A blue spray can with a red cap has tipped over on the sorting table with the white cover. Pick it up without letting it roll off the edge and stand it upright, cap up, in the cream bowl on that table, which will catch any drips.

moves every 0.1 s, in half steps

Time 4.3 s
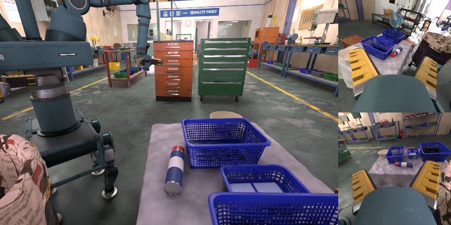C522 R399523367598507520520499402087e321448324 L475522486543507410410495456087e460434530

hold
R500506500 L500506500
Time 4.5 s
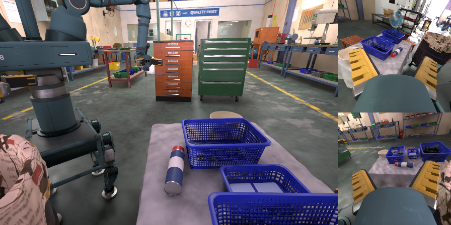C522 R399523367598507520520499402087e321448324 L475522486543507410410495456087e460434530

R500520500e500520500 L500520500e500520500
R500536500e500536500 L500536500e500536500
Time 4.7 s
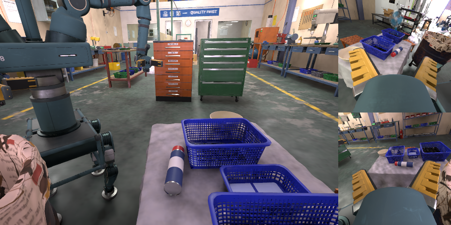C522 R399526367598507520520499402087e321450324 L475525486543507410410495456087e460436530

R500548500e500546500 L500546500e500546500
R500546500e500546500 L500546500e500546500
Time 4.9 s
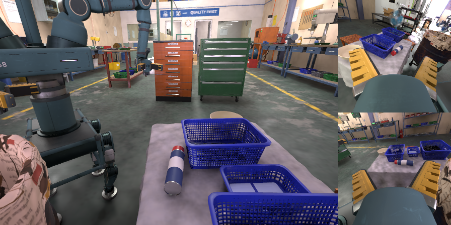C522 R399531366598507520520499402087e321455324 L475530486543507410410495456087e460441530

R500540500e498540500 L500540500e500540500
R500524500e498524500 L500526500e498526500
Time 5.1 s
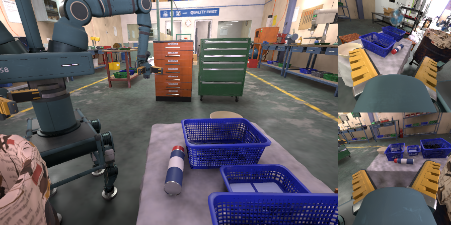C522 R399535366598507520520499402087e321460324 L475534486543507410410495456087e460445530

hold
hold
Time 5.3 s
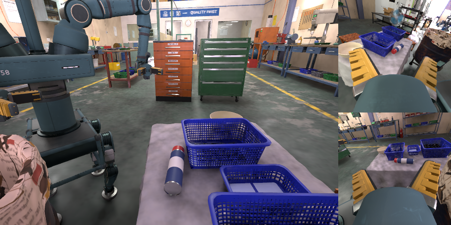C522 R399535367598507520520499402087e321461324 L475534486543507410410495456087e460447530

hold
hold
hold
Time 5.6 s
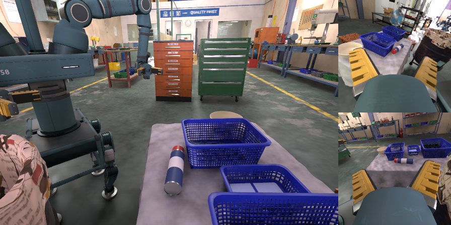C522 R399535367598507520520499402087e321460324 L475534486543507410410495456087e460446530

L504502478502508504500
L509504455505516510500
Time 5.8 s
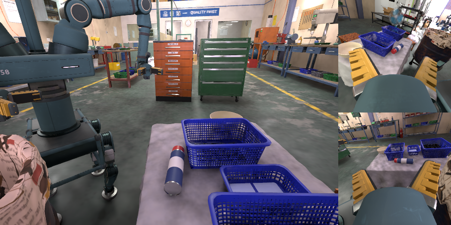C522 R399535367598507520520499402087e321461324 L475534485543507410410495457087e461446529

L515506431507522514500
L516510419507526518500
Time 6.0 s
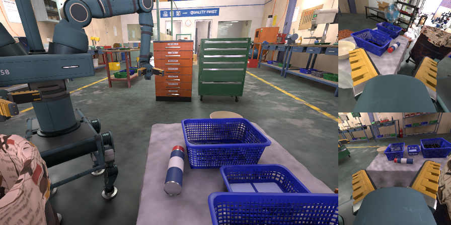C522 R399536367598507520520499402087e321461324 L476535478534511407407491465087e464445525

L517512404511530519500
L517516400515530519500
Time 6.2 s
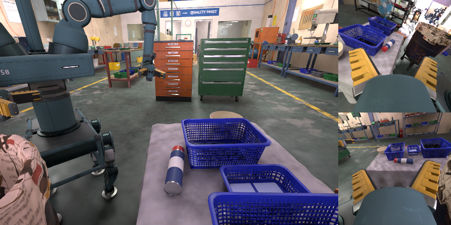C522 R399536367598507520520499402087e321461324 L478536468523517404404485475087e469444518

L516516395517532517500
L514518395519530515500
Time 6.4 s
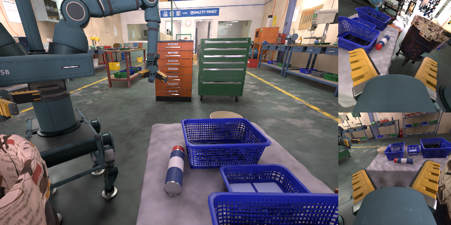C522 R399535367598507520520499402087e321461324 L479538459513522403403481482087e473442510

L512520397521528512500
L512522397523526512479
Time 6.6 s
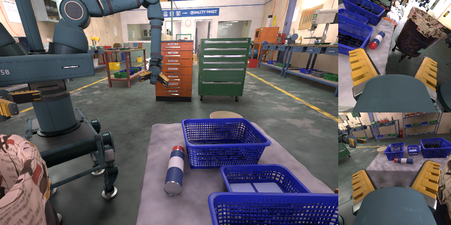C522 R399535367598507520520499402087e321461324 L481540446499531405403476494087e477441501

L512524395523526510500
L510526393525526508500
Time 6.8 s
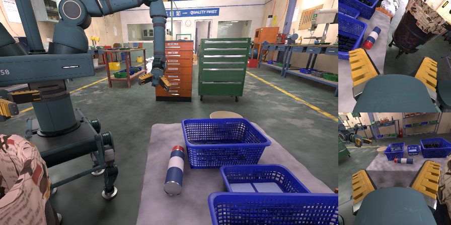C522 R399535367598507520520499402087e321461324 L482543435488538408404473501087e479441492

L508528395526524504500
L508530395528522502500
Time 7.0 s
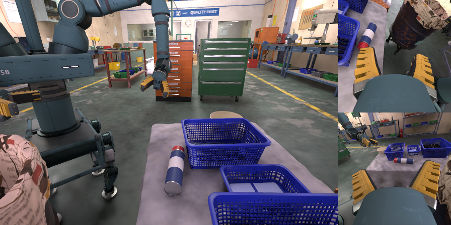C522 R399535367598507520520499402087e321461324 L483546424479546414405470507067e481441482

L506532395528520500500
L508534397530518496500
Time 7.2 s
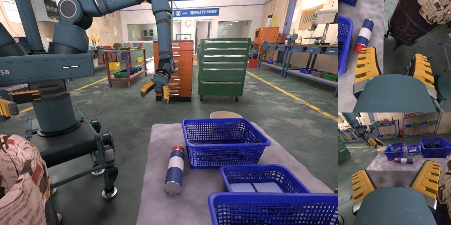C522 R399536367598507520520499402087e321461324 L484548415474552419405469511067e482441471

L506538395529516492500
L508540393529514488500
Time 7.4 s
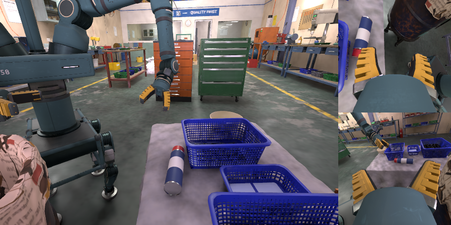C522 R399535367598507520520499402087e321461324 L484553401469563429406470514067e482443459

L507544399529512486500
L509546401529510482500
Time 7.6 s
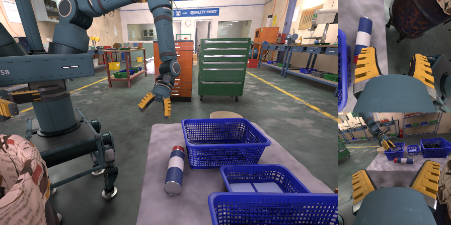C522 R399536367598507520520499402087e321461324 L485556393469569435405472516067e480444447

L509552403526508476500
L511554405524506470500
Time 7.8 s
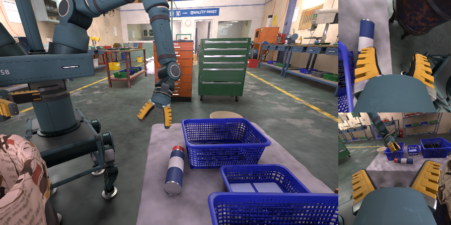C522 R399536367598507520520499402087e321461324 L486563381473579445404479517067e477447435

L512558415522502466500
L512560423517500465500
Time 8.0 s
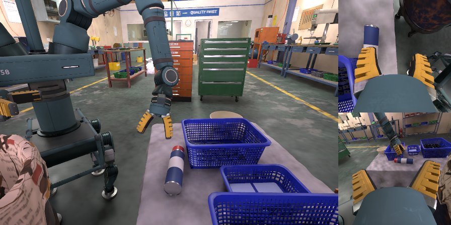C522 R399535367598507520520499402087e321461324 L487569371482586452402489517067e472451424

L515562439509498463500
L519562452503496462500
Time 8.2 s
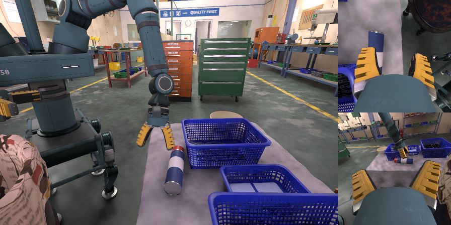C522 R399536366598507520520499402087e321461324 L489575364493589456401500517067e469457418

L520564468499494462500
L521556482497494466500e546600581
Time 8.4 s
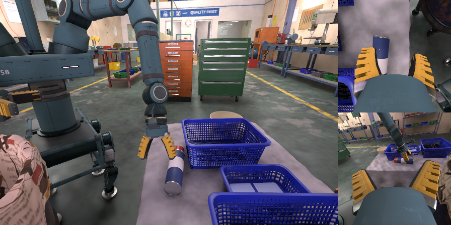C522 R399536366598507520520499402087e321461324 L490582360506589456402514515067e471465421

L522544494494494474500e538592583
L520526499493494482500e525574568
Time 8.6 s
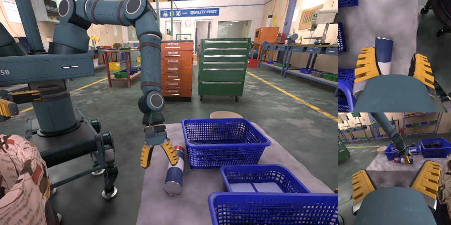C522 R399536367598507520520499402087e321461324 L492587359515588455404523513067e475475428

L512514501495496488500e513546545
Le506518522
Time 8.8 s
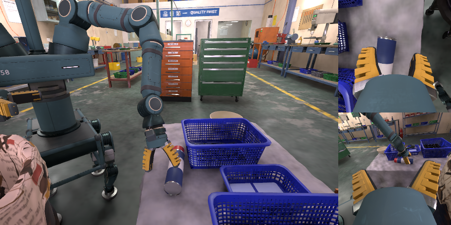C522 R399536367598507520520499402087e321461324 L494588359520586454405528511067e477480433

hold
hold
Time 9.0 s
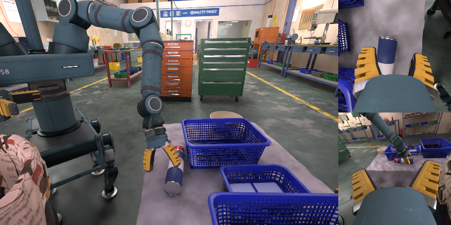C522 R399535367598507520520499402087e321461324 L494588359521586453405529511067e477480434

hold
hold
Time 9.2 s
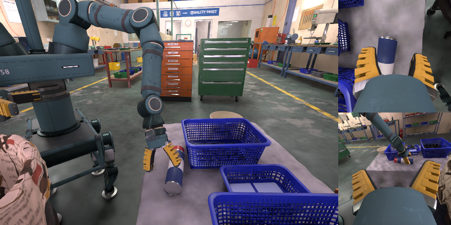C522 R399536367598507520520499402087e321461324 L494588359521586453405529511067e477480434

L513514509498500502500
L525528518
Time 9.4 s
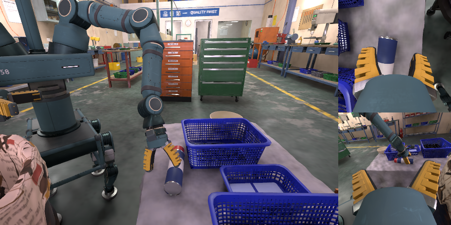C522 R399535367598507520520499402087e321461324 L495589359520586453405528511067e477481434

L538540527
L542544527
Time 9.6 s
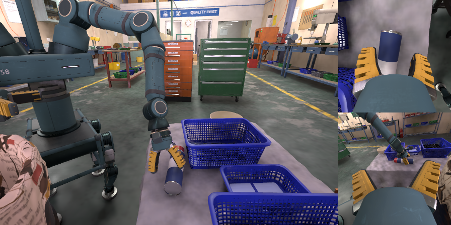C522 R399536367598507520520499402087e321461324 L498593362520586453404528510067e476484435

L540544527
L532534520
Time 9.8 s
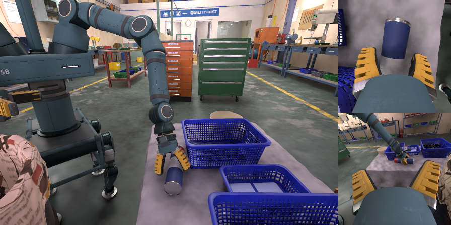C522 R399536367598507520520499402087e321461324 L503598365520586453404528511067e475488434

L523524514
L513514509500500500460
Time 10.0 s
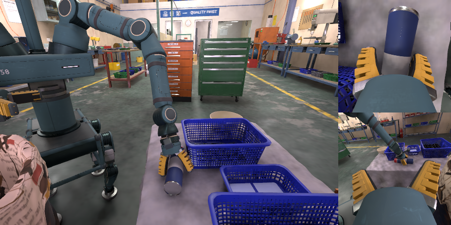C522 R399535367598507520520499402087e321461324 L505600366519586452404527511068e474490433

L509512507500500498460
L509512507502500498460
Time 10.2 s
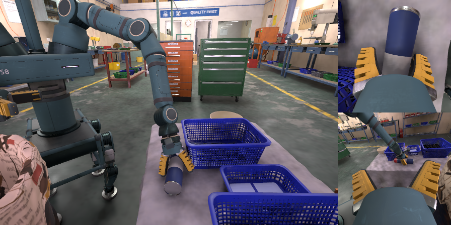C522 R399535367598507520520499402087e321461324 L505600366519585452404527510068e474490433

L507512508
L516512503501500492460
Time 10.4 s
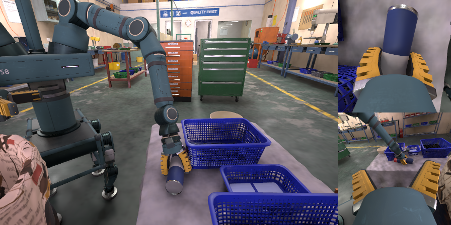C522 R399536367598507520520499402087e321461324 L506601367518586452404525510051e474489432

L506510498500500494490
L506510498500500494490
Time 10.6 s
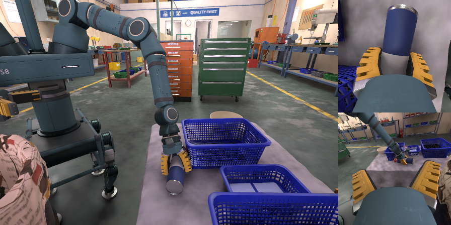C522 R399535367598507520520499402087e321461324 L506601367518586452404526510051e474489432

L506510498500500494490
hold
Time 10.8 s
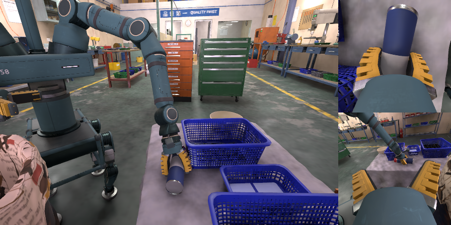C522 R399535367598507520520499402087e321461324 L506601367518586452404526510051e474489433

hold
hold
hold
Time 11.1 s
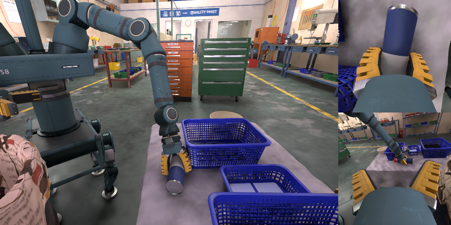C522 R399535367598507520520499402087e321461324 L506601367518586452404526510051e474489433

L498500496
L489486493
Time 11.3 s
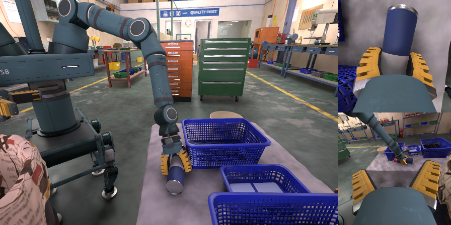C522 R399536367598507520520499402087e321461324 L505601367519586452404527510051e475490434

L475464490502500496500
L469442492504502498500
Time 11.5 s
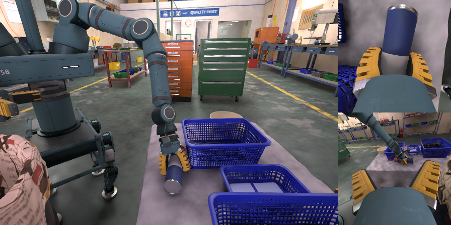C522 R399536367598507520520499402087e321461324 L503598366521586453405529510051e476488437

L468418502509508491500
L475406514517514485500
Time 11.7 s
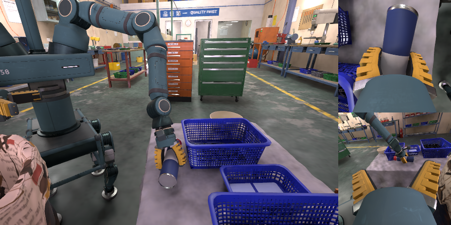C522 R399536366598507520520499402087e321461324 L500590366522586454406531513051e479480438

L488412525523516480500
L500422532527518480500
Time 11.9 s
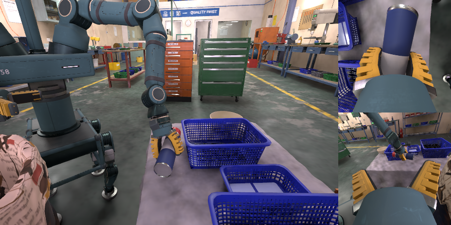C522 R399535367598507520520499402087e321461324 L498583368524587458408535519051e479469437

L515432543528518478500
L526436550528518478500
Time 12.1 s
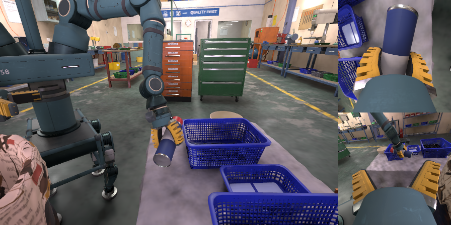C522 R399536367598507520520499402087e321461324 L499574373530589466414540531051e478459435

L537440559528520476500
L545444565526520476500
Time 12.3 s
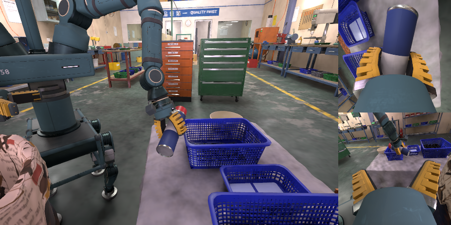C522 R399536367598507520520499402087e321461324 L503568378535589472420544541051e477451433

L556448574528518476500
L560452578526518478500
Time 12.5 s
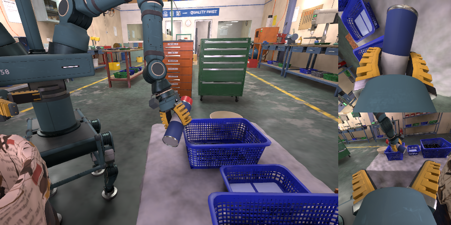C522 R399536367598507520520499402087e321461324 L508563386541589478427546550051e476444434

L564458579526518478500
L568464583526518478500
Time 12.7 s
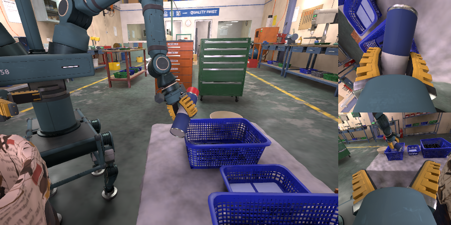C522 R399536366598507520520499402087e321461324 L515558394547587483435547559051e475440435

L570472581526516478500
L572476583526518476500
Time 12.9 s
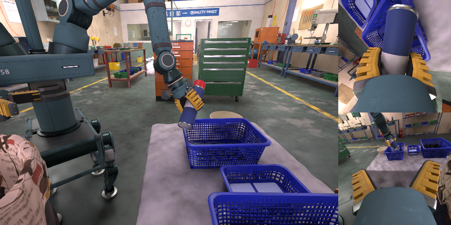C522 R399536367598507520520499402087e321461324 L520556401551585487440546566051e475437437

L574482581524518478500
L574486583524516478500
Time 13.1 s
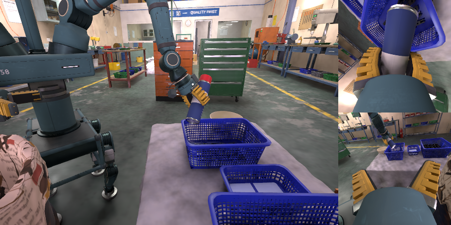C522 R399536367598507520520499402087e321461324 L530553411559581492451543576051e476437439

L574492583524516478500
L572496581524518478500
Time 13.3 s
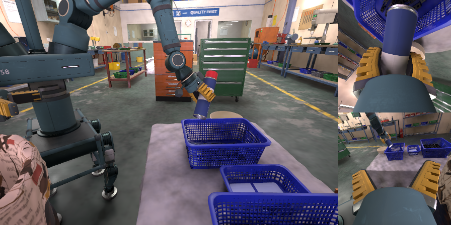C522 R399536366598507520520499402087e321461324 L538553420564576495459540582051e477438442

L570502575522516478500
L563506567521516480500
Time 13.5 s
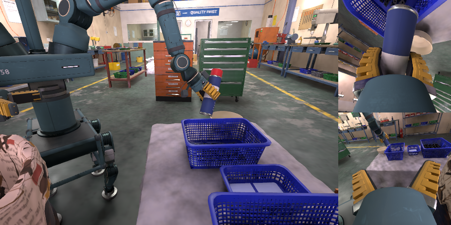C522 R399535367598507520520499402087e321461324 L546553428570572497467536588051e479441445

L550508554517512485500
L539508543515510487500
